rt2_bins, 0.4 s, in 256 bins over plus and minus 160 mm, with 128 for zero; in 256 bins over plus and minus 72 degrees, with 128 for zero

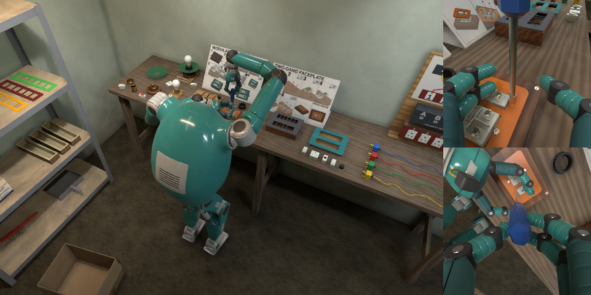R 436 34 1044, 2 -1 -100, 89 -46 3, 12, tips 0 -14 145, 12 19 146, -12 12 146. L 440 28 892, 40 -85 -34, -91 -42 -1, 50, tips 0 35 145, 12 -33 147, -12 -33 147. Base. Camera -872 -680 2171, 58 35 -73, 51 -86 0

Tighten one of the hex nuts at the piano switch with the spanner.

0 131 127 128 127 128 214 254 128 128 128 128 128 128 128 128 128 128 128 128 128 128 128 153 128 128 128 128 128 128 128 128 128 128 128 128
